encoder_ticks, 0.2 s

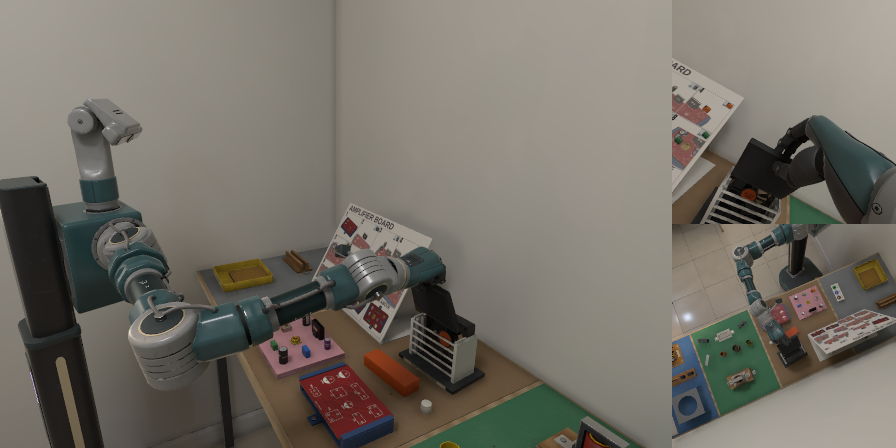R joints 108 105 -97 88 116 -29 -23, 497 -600 1036, 63 8 -77, 78 -16 61, 5, tips 16 36 124, 24 57 125, 7 56 125, -10 43 56, -22 42 51. Torso joints 592. Base. Camera -185 -1053 1415, 65 70 -30, 73 -68 0
3281,3241,941,3051,3373,1719,1791,5,16,36,124,24,57,125,7,56,125,-10,43,56,-22,42,51,592,0,0,2048

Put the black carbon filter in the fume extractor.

3278,3239,942,3053,3365,1721,1789,0,16,51,119,23,51,123,6,48,122,-10,44,56,-22,42,51,592,0,0,2048
